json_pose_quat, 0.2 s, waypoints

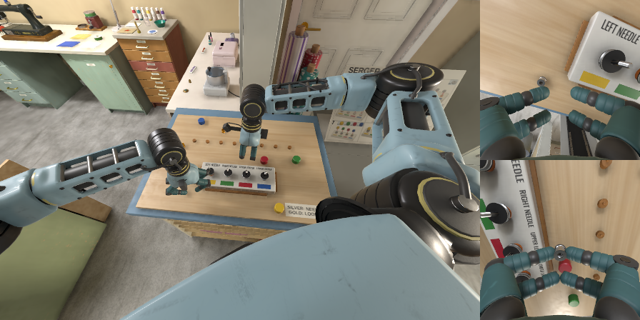R 425 -226 80, 1 0 -100, 79 -61 1, 9, tips 19 -12 109, 19 13 109, -19 8 106, -19 -8 106. L 389 12 63, 1 -1 -100, -22 -98 0, 24, tips 19 20 109, 19 -20 109, -19 -20 109, -19 20 109. Base. Head -27 56. Camera 117 -33 563, 50 -25 -83, -45 -89 0
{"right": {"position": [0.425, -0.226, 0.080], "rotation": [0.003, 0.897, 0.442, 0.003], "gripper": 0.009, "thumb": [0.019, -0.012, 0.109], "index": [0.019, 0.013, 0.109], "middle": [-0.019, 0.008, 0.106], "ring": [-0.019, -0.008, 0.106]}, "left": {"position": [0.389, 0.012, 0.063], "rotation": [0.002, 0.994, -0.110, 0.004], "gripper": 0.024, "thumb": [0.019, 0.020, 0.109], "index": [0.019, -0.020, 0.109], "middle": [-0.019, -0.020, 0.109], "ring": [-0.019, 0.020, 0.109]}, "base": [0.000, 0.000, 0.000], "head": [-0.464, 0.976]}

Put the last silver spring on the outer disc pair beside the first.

{"right": {"position": [0.397, -0.171, 0.091], "rotation": [-0.001, 0.883, 0.469, 0.000], "gripper": 0.000, "thumb": [0.019, -0.009, 0.107], "index": [0.019, 0.008, 0.105]}, "left": {"position": [0.392, 0.048, 0.042], "rotation": [-0.003, 0.969, -0.247, 0.001]}}
